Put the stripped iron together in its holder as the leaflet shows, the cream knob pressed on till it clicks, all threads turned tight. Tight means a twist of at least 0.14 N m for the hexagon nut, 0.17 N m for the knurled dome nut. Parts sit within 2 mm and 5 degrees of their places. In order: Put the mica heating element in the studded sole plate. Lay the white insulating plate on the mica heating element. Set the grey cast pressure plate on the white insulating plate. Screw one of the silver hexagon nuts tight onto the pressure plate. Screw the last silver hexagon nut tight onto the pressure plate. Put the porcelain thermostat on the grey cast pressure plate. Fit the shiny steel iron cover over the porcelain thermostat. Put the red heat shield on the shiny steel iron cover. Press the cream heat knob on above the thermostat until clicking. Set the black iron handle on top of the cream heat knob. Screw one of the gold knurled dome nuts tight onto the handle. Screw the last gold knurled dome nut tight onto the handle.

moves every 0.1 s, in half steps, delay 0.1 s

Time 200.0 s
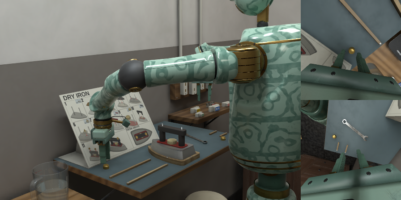C512 R561591659500600500402500519035e624540695 L456627568500600500480500402036e489540512

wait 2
L502508496
L503518494
L503524494
L501524497
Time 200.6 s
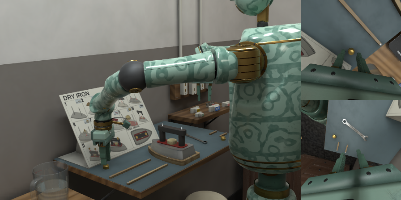C512 R561591659500600500402500519035e624540695 L456629567500600500480500402036e489541512

L500518500
L500512500
hold
hold
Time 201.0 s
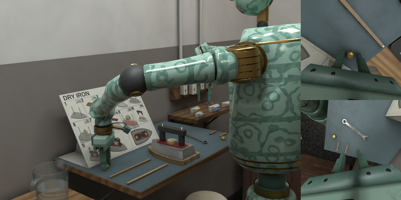C512 R561591659500600500402500519035e624540695 L456633567500600500480500402036e489543513

L500498500501500502482
hold
hold
L502498499500500500495
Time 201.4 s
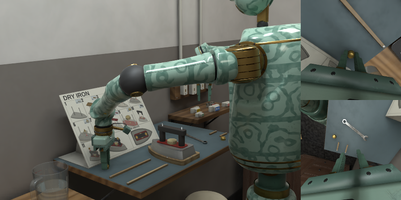C512 R561591659500600500402500519035e624540695 L456633567500600500480500402021e489543513

hold
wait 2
L500480500
L503458501
L507436505500496500500
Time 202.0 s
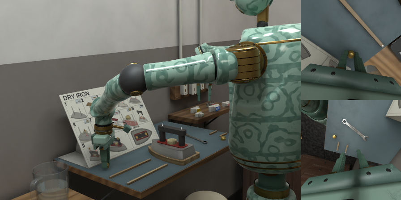C512 R561591659500600500402500519035e624540695 L456630567499600501480500402020e489542512

L520428511499488498500
L543434530499466498500
L566446545497446499500
L578456554498436501500
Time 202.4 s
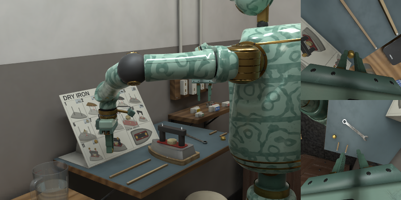C512 R561591658500600500402500519035e624540695 L462617571500600500497500400020e488534510

L582462557500434500500
L582464557502434499500
L582464557499434498500e503482540
L582464557499434498500
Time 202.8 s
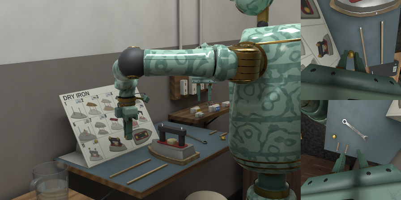C512 R561591659500600500402500519035e624540695 L479609583499600500543501410020e488530515

L583462558499434498500
L583464556500434500500
L581464555500434500500
L574466552500440500500
